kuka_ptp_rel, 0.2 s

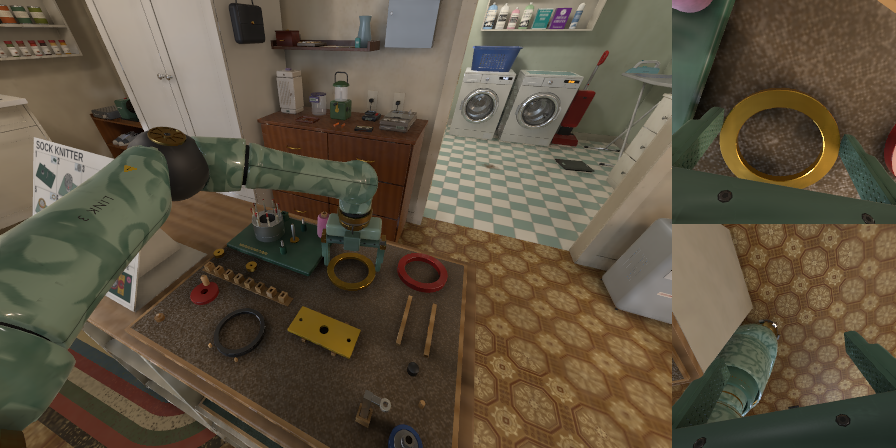R joints 145 76 -108 119 158 -132 93, 402 -363 232, -1 0 -100, 0 -100 0, 110. L joints 112 27 -114 80 126 -86 89, 596 172 38, 0 0 -100, 26 -97 0, 109. Torso joints 222. Base. Camera 198 36 469, 73 33 -61, 41 -91 0

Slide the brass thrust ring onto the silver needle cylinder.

R: PTP_REL {A1 -0.06, A2 -0.09, A3 0.00, A4 -0.05, A5 -0.05, A6 0.07, A7 -0.03}
L: PTP_REL {A1 2.85, A2 1.67, A3 0.68, A4 0.38, A5 3.31, A6 -3.50, A7 -0.33}
L: GRIP(100.0)
